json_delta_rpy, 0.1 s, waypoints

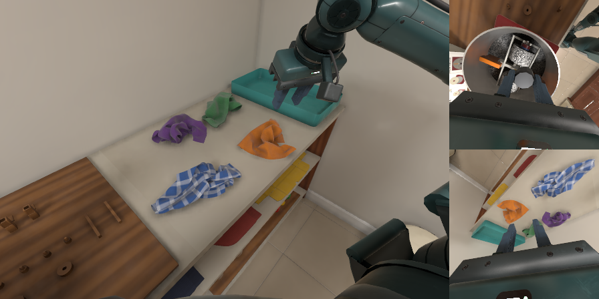R 407 -342 1212, 41 -13 -90, 19 98 -5, 36. L 317 446 1125, 3 -2 -100, -85 -52 -2, 38. Base. Camera 104 -38 1432, 67 -34 -66, -46 -89 0

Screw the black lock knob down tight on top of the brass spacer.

{"right": {"position": {"x": 0.1, "y": 0.0, "z": 0.0}, "rotation": {"roll": -0.1, "pitch": -0.2, "yaw": 0.3}}, "left": {"position": {"x": -16.5, "y": 53.3, "z": -24.8}, "rotation": {"roll": 0.7, "pitch": 1.9, "yaw": 18.3}, "grip": 0.00}, "base": {"forward": -0.1, "left": 0.2, "turn_left": 0.0}}
